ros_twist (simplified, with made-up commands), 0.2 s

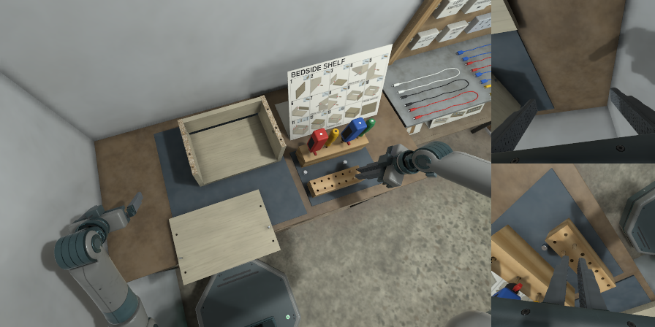R 429 -566 969, 22 22 -95, -71 70 0, 16. L 572 256 1037, 57 0 -82, 0 100 0, 128. Base. Camera 301 -80 1810, 33 -11 -94, -32 -95 0

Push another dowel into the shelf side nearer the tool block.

right_twist: {linear: {x: -0.002, y: 0.003, z: -0.101}, angular: {x: -0.04, y: -0.02, z: -0.05}}
right_gripper: {position: 0.016}
left_twist: {linear: {x: 0.000, y: 0.000, z: 0.000}, angular: {x: 0.00, y: 0.00, z: 0.00}}
left_gripper: {position: 0.128}
cmd_vel: {linear: {x: 0.000, y: 0.000}, angular: {z: 0.00}}
